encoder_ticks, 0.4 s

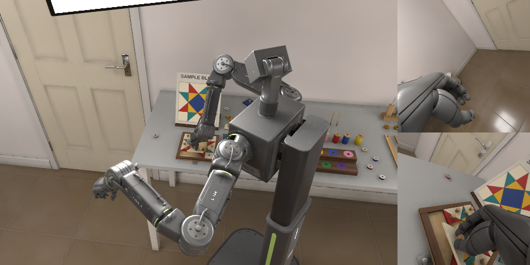R joints 105 0 -130 117 63 -79 152, 408 -15 65, 0 0 -100, 88 -48 0, 4, tips 13 30 105, 20 47 106, 5 48 105, -8 35 49, -18 34 45. L joints 105 114 -91 118 80 -68 17, 360 520 247, 0 0 -100, -98 -21 0, 17, tips 13 -25 104, 20 -54 105, 5 -54 105, -8 -33 56, -18 -33 50. Torso joints 768. Base. Camera -379 920 1200, 48 -59 -65, -78 -63 -1
3240,2052,566,3379,2769,1145,3777,4,13,30,105,20,47,106,5,48,105,-8,35,49,-18,34,45,3241,3343,1015,3393,2958,1271,2244,17,13,-25,104,20,-54,105,5,-54,105,-8,-33,56,-18,-33,50,768,0,0,2048

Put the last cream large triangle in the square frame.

3242,2031,554,3366,2777,1160,3791,0,13,38,102,19,43,104,5,44,104,-8,35,49,-18,34,45,3241,3344,1014,3393,2959,1273,2244,17,13,-24,105,19,-55,105,5,-54,105,-8,-33,56,-18,-33,50,769,0,0,2048
